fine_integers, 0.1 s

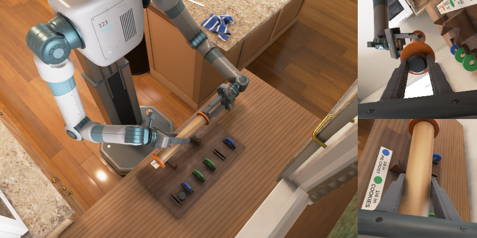R 491 -29 155, 35 67 -65, 88 0 47, 49. L 489 136 160, 0 -100 1, 46 -1 -89, 37. Base. Camera 839 -405 1248, -34 35 -87, 72 70 -1
49066,-2943,15532,-17143,-20926,-12146,4907,48942,13557,15953,4671,19477,-19637,3656,0,0,0

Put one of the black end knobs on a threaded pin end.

49042,-2985,15666,-17133,-20925,-12187,3903,48927,13206,15935,5675,18745,-18934,2668,-4,6,-4
